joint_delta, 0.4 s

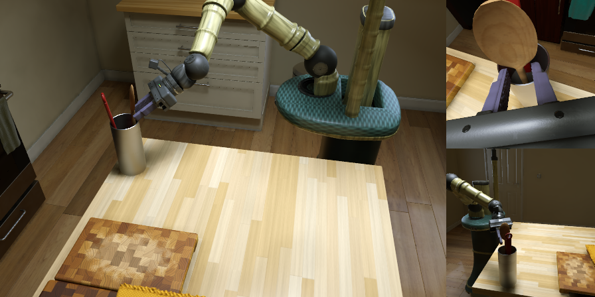R joints 0 52 66 103 55 -47 -81, 593 420 209, 73 45 -51, 53 -85 1, 30. Torso joints 686. Camera 138 1347 874, 16 -76 -63, -98 -20 -1

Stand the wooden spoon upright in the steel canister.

R502498500501501500500527
